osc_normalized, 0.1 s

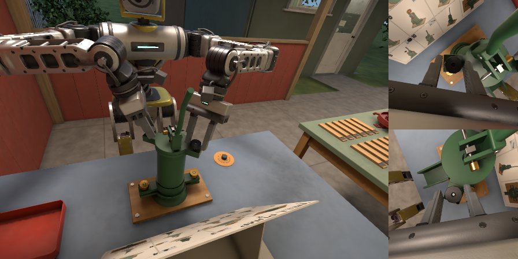R 418 -59 253, 5 37 -93, 99 -13 1, 38. L 504 44 253, 23 -29 -93, -78 -63 0, 38. Base. Camera 846 -137 570, -73 36 -58, 37 92 11

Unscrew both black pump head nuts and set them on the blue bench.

[-0.002, 0.003, 0.004, 0.008, 0.005, -0.306, 0.31, 0.001, -0.002, 0.003, 0.005, 0.002, -0.301, 0.32, 0.000, 0.000, 0.000]
